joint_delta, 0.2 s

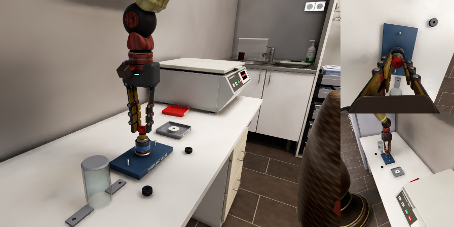R joints 45 27 36 81 0 35 89, 457 -423 868, 0 0 -100, -72 69 0, 26. Torso joints 263. Base. Camera 620 134 1112, -39 -86 -34, -91 40 2

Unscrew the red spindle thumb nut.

R500500499500502501189495 B500500500
